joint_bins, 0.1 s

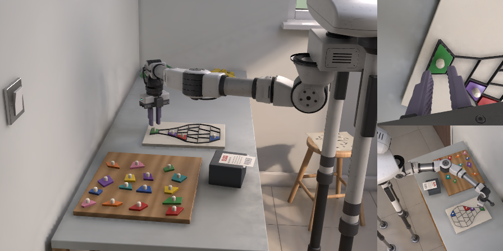R joints 13 88 98 55 87 82 -12, 747 -435 59, 0 0 -100, -83 -56 0, 21. Torso joints 613. Base. Camera 579 1520 851, 2 -92 -38, -100 -2 2

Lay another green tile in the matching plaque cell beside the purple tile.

118 131 128 144 128 128 122 60 128 128 128 128
